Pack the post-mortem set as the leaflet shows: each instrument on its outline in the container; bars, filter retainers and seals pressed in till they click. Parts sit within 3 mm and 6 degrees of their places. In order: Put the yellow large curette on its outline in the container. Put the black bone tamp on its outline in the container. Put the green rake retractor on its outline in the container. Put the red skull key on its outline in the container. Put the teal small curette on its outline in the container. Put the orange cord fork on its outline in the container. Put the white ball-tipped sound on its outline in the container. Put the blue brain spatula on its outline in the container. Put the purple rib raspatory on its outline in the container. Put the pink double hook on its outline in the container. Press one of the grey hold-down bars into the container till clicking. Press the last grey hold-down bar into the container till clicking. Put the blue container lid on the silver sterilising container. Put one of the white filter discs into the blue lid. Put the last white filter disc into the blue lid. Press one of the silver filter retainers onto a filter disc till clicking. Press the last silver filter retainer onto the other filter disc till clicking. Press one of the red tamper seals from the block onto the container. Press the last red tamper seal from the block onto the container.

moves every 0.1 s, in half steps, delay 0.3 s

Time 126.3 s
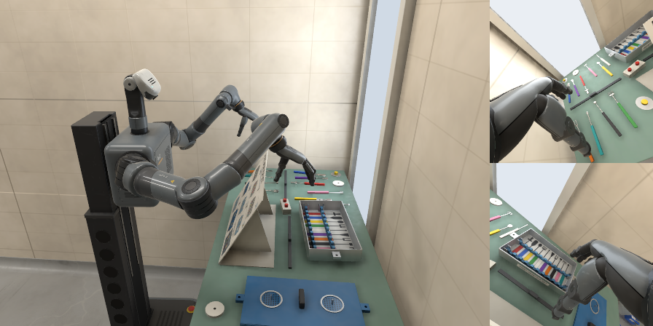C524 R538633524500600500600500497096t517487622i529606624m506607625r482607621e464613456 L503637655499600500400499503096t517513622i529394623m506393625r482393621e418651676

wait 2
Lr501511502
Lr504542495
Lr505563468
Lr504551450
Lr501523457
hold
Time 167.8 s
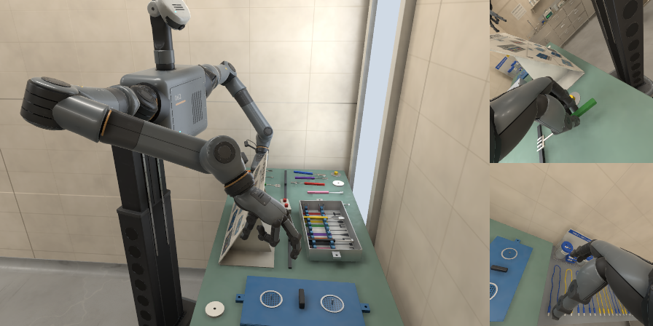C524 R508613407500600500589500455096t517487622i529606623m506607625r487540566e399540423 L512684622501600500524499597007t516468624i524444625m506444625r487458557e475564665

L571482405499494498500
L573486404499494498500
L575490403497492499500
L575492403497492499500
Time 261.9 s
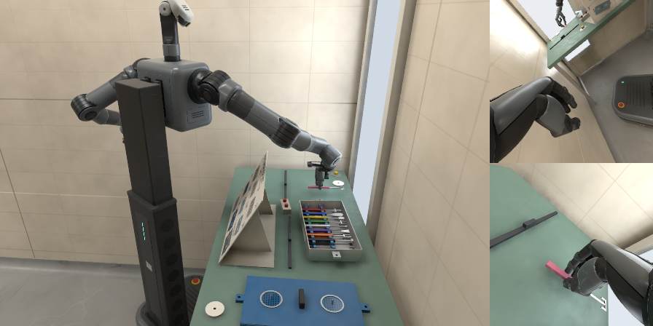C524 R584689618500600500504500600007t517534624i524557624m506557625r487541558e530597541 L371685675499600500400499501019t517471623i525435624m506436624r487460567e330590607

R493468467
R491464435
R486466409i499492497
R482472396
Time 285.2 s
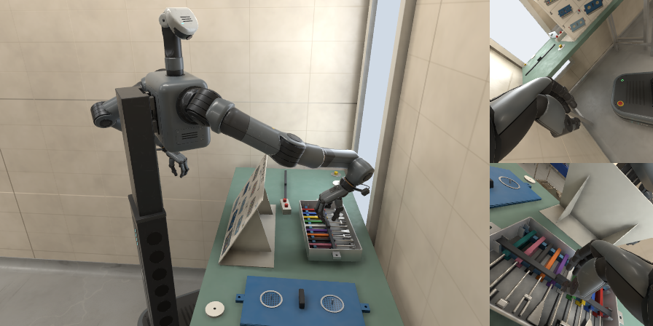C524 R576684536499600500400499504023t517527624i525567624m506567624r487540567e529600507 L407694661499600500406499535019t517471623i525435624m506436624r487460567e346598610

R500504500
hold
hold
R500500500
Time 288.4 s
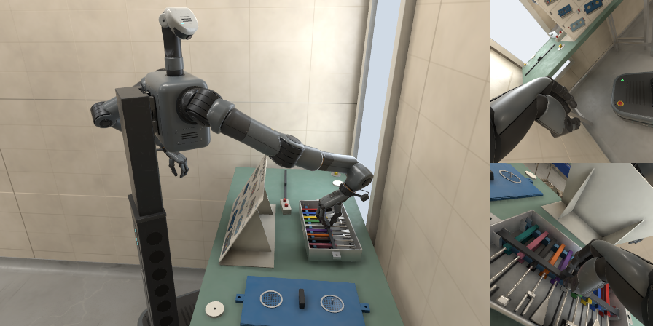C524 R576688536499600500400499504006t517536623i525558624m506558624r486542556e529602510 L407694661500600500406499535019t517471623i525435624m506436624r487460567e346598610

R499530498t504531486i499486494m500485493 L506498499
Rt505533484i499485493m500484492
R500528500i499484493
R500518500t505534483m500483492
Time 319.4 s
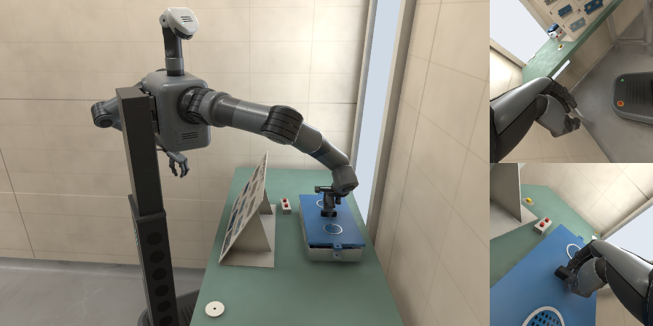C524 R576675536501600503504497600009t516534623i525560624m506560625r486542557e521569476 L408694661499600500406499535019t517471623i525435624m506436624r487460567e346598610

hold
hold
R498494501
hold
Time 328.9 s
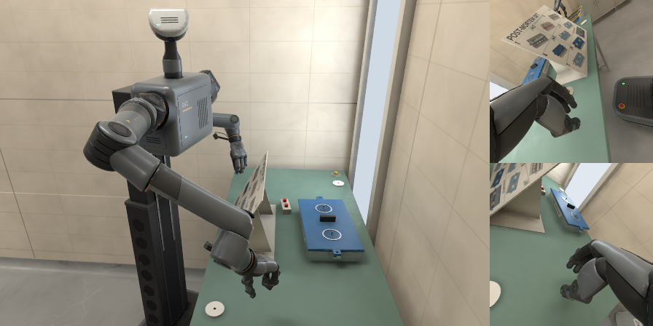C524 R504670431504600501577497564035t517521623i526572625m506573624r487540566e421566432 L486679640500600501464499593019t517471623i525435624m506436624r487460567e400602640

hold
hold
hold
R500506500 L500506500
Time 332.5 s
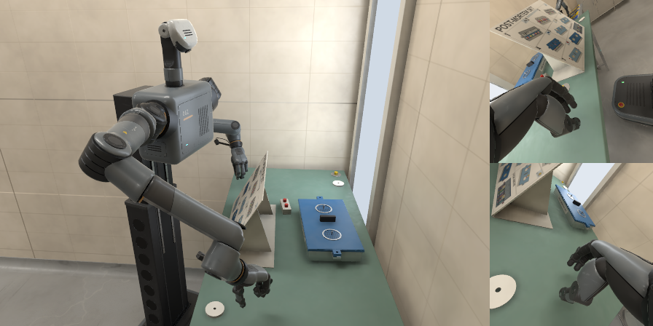C524 R495680435503600500575498566057t517510623i527584625m506584625r487540566e416572432 L485686640500600501463499593019t517471623i525435624m506436624r487460567e400610640

R434532523501496502500e484492503
R451530517e490502501
R473522509500498500500e492508501
R483516506e502504499
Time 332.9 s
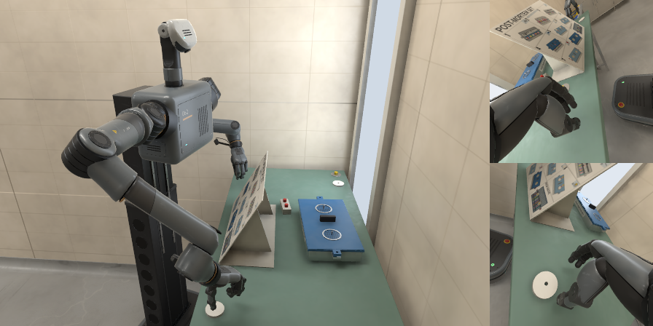C524 R477688441501600500572500569068t516504623i527589625m506589625r487540566e409570433 L485686640500600501463499593019t517471623i525435624m506436624r487460567e400610640

R494508502e504504499
R500504500
hold
hold
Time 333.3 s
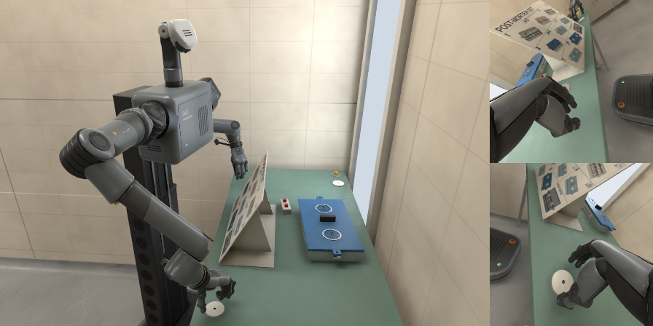C524 R473691443501600500572499570068t517504623i527589625m506589625r487540566e408571433 L485686640500600501463499593019t517471623i525435624m506436624r487460567e400610640

hold
R500512500
R497524499499500503500
R497524499
R499518498
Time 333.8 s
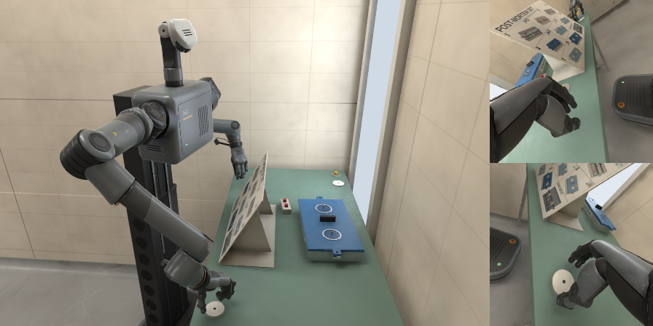C524 R473692443501600500572500570068t517504623i527589625m506589625r487540566e408572433 L485686640500600501463499593019t517471623i525435624m506436624r487460567e400610640

R500514500
R501512502
R498508501
hold
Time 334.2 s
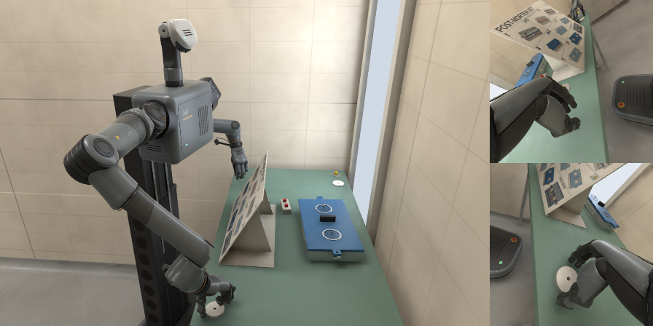C524 R472697442499600500572501570068t517504623i527589625m506589624r487540566e410575432 L485686640500600501463499593019t517471623i525435624m506436624r487460567e400610640

Rm500502501
hold
Rt500505501i500497500m500498501
R497506499t500511501i499492500m500492501
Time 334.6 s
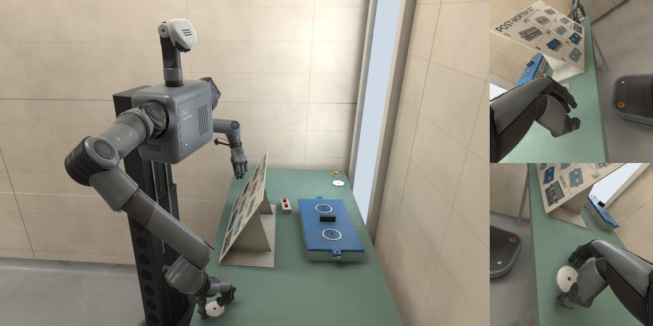C524 R473697443500600500572500570067t517504623i527589625m506588624r487540566e410576432 L485686640500600500463500593019t517471623i525435624m506436624r487460567e400610640

R497504499t500514500i499488500m500488500
R497506499i499488500m500488500
Rt501510500i499488500m500488500
Rt501497500i499488500m500501500
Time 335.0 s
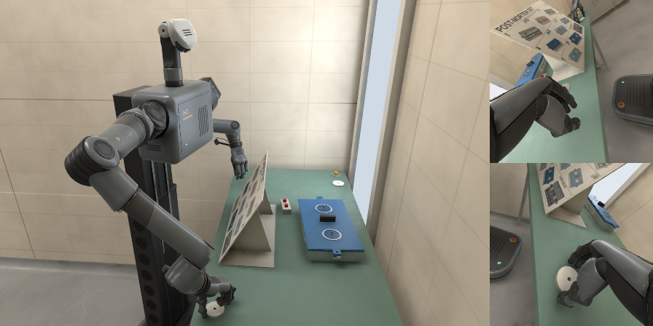C524 R473697443500600499572500570054t516511624i527581625m506582625r487540566e410576432 L485686640500600500463500593019t517471623i525435624m506436624r487460567e400610640

R497506497t501502500i500500499m500499500
Rr500500498
R497508497t500507499i500500499m500498499r500500497
Rt500505500i500499500
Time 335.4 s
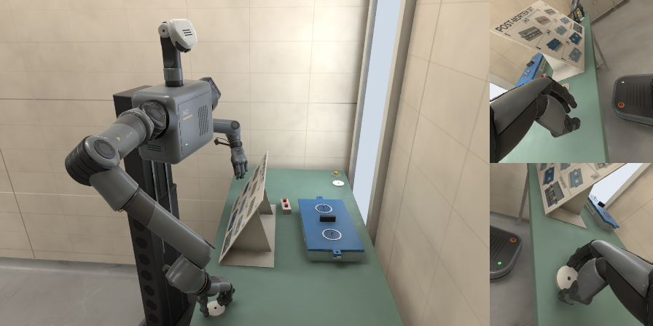C524 R473697443500600500572500570049t517511624i526575625m506578625r487540566e410576432 L485686640500600500463500593019t517471623i525435624m506436624r487460567e400610640

R497506499
hold
Rm500498500r500501499
hold
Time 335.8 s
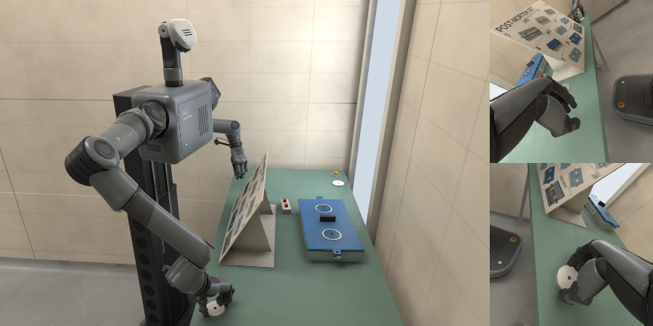C524 R473697443500600499572501570049t517512624i526577624m506578624r487540563e410576432 L485686640500600500463500593019t517471623i525435624m506436624r487460567e400610640

R497504499
hold
R497502499
R497498499
R498494501
R500488500t499504499
R500482500
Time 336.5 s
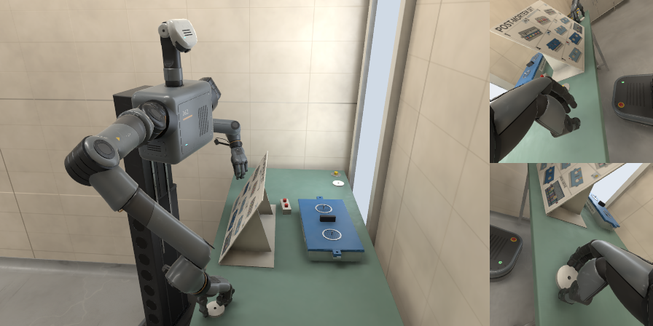C524 R472697442500600499572501570049t517513624i526577625m506579624r487541563e410575432 L485686640500600501463499593019t517471623i525435624m506436624r487460567e400610640

R500476500
R500474500
R500480500
R500486500
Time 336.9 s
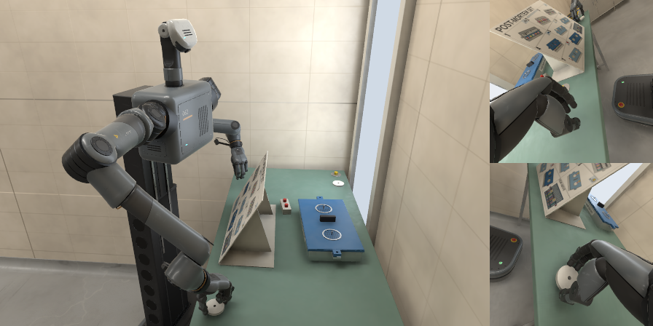C524 R472692442500600499572501570048t516513623i526577625m506579624r487541563e408572433 L485686640500600501463499593019t517471623i525435624m506436624r487460567e400610640

R502492499
R500496500
R500498500
hold
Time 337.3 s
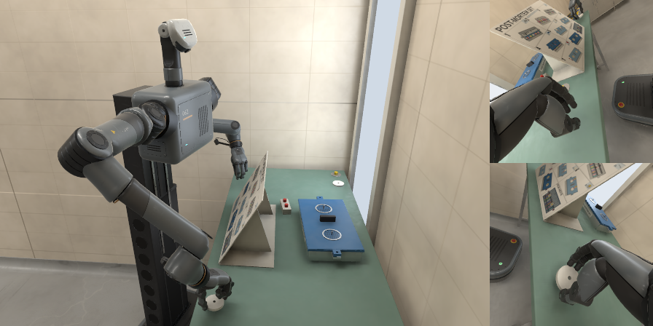C524 R472690442500600499572501570048t516513623i526577625m506579624r487541563e407570433 L485686640500600501463499593019t517471623i525435624m506436624r487460567e400610640

hold
R511480509t501504500m500497500 L523500500500498500500t500507500i501493500m500493500
R525462519 L551500502500496500500t500513500i501488500m500487500
R550454534500496500500 L581500502500492500500t500517500i502484500m500483500e551558514
R573456553500492500500 L602500503500484500500t500518500i502483500m500482500e567578505
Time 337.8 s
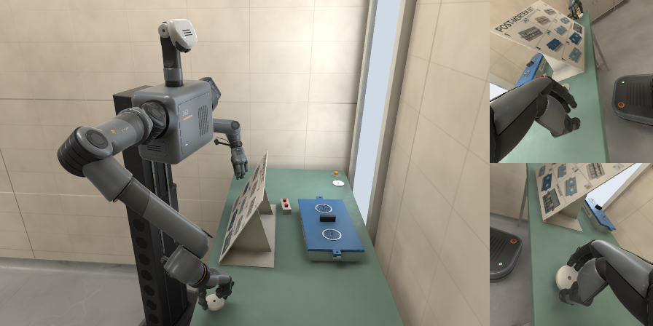C524 R473688443500600500572501570048t516513623i526577625m506579625r487541563e407569433 L487686640500600501463499593022t516472623i525434624m506434624r487460567e401611640

R592462564500490500500e546502493 L615502503500478500500t500513500i501487500e577572508
R599468568502490499500e563508491 L621502501500474500500m500493500e584560516
R602474569502488499500e576516493 L623500500500472500500
R600480571500488500500e582518498 L621500501502470499500e586538522
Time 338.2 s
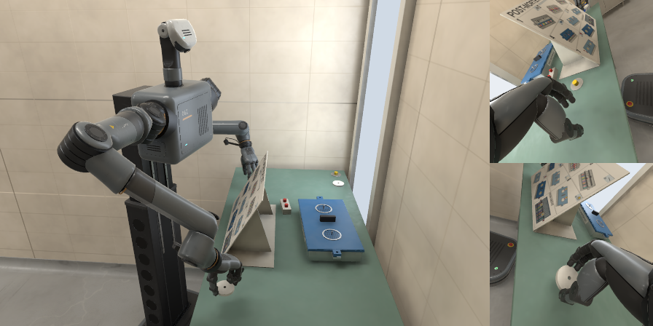C524 R485679452500600499569501573048t516513623i526577625m506578625r487541563e412568433 L505686640500600500455500589058t516490623i527415624m506415624r487460567e415625643

R601484573499486498500e590520503 L621502503501468497500e586532517
R601486573501486497500e594522510 L623502502501468497500e590534505
R603490573501486497500e598524520 L623502502499466498500e593534494
R603492573499486498500 L621504501499466498500e595530487
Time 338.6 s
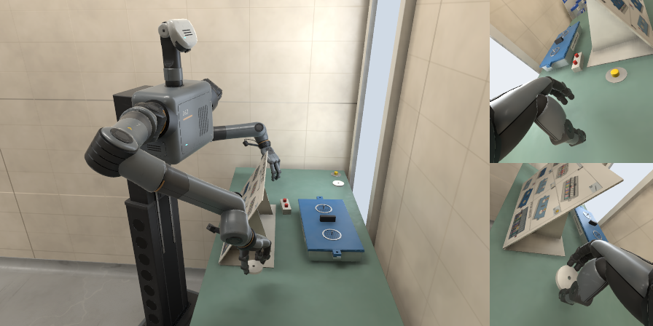C524 R510674469500600500561500580048t516513623i526577625m506578625r487541563e430571432 L534686641499600500435499576068t516495623i527411624m506411624r487460567e434634647

R602496571500484500500 L621504501501468497500e595524482
R602498571502484499500 L621506503502468499500
R603498573501486497500 L621506503502468499500
R601500573499488498500 L621506503501470497500
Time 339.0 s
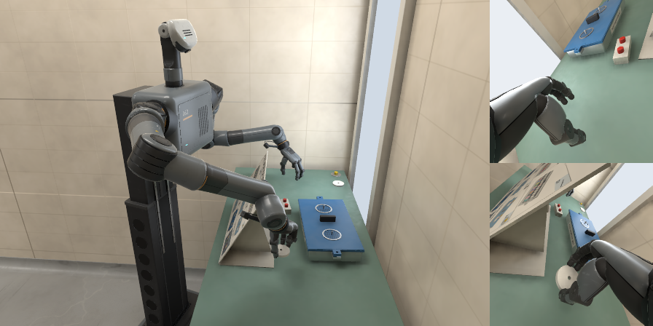C524 R530672483500600500553500585048t516513623i526577625m506578625r487541563e452577438 L558687641499600500420499560068t516495623i527411624m506411624r487460567e456640645

R600504571499490498500e590536579 L621508503501472497500
R598506570499490498500e584536592 L619510502501476497500
R589508563499492498500e570536594 L607510504502480499500
R575512553e558532594 L594512502502486499500
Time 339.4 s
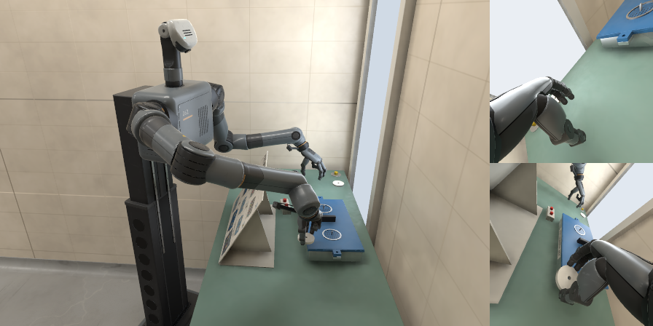C524 R552672498500600501543499590048t516513623i526577625m506578625r487541563e472586453 L585688642499600500408499540068t516495623i527411624m506411624r487460567e479641640

R555510536499498498500 L570512501
R536508524 L547510501503498497500
R519510513 L526510502
R508506506 L513506500
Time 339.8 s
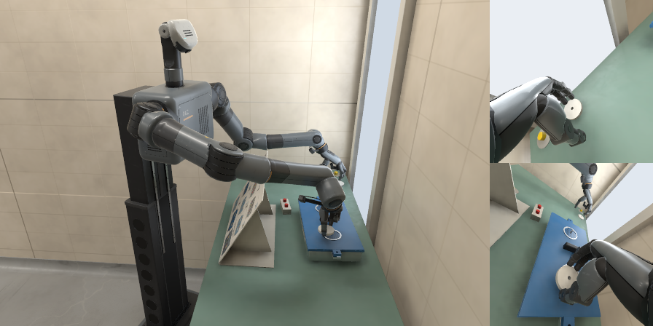C524 R571675512500600501538499592048t516513623i526577625m506578625r487541563e485593473 L609691642499600500404499527068t516495623i527411624m506411624r487460567e499634634

R503502501 L506504500
R502502499
hold
hold
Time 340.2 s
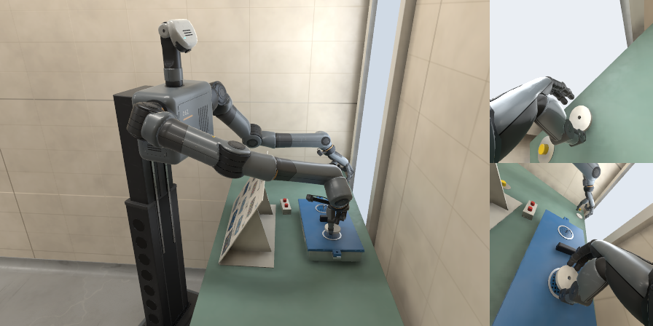C524 R574676514500600501538499592048t516513623i526577625m506578625r487541563e487595479 L613692642500600501404499527068t516495623i527411624m506411624r487460567e504631632

hold
R497502499499500498500 L500500500
R497506499501500496500
R497510499
R499512498
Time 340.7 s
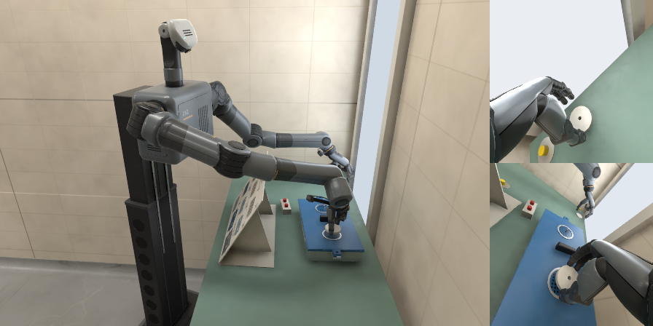C524 R574677514501600500538499592048t516513623i526577625m506578625r487541563e487595479 L613692642500600501404500527068t516495623i527411624m506411624r487460567e504631632

R500512500
R498510501
R498510501
R500512500
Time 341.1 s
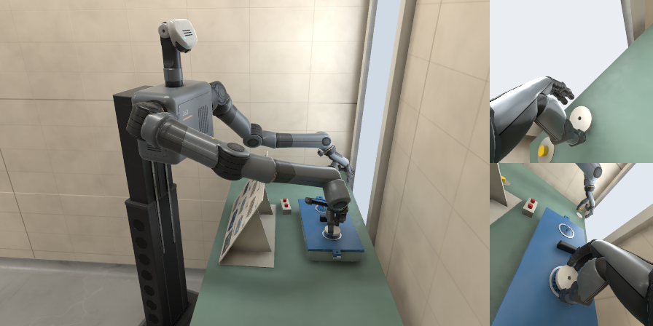C524 R574679514502600501539498592048t516513623i526577625m506578625r487541563e486597479 L613692642500600501404500527068t516495623i527411624m506411624r487460567e504631632

R500510500
R500506500
hold
hold
